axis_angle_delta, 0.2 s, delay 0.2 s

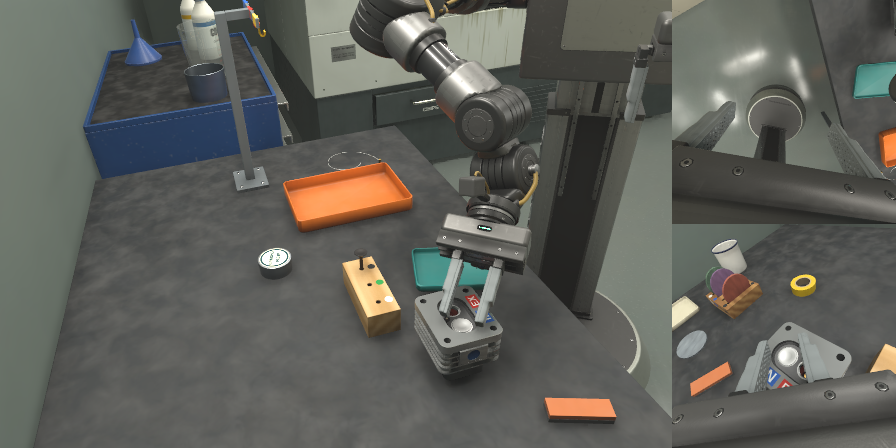R 746 -189 96, 86 -11 -50, -13 -99 -1, 34. L 504 40 274, 0 0 -100, 0 -100 0, 110. Camera 1239 -145 566, -76 -32 -56, -34 94 -7

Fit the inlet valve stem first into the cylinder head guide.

right position: -1.8 0.2 3.1; gripper: 5.2
left position: 0.0 0.0 0.0
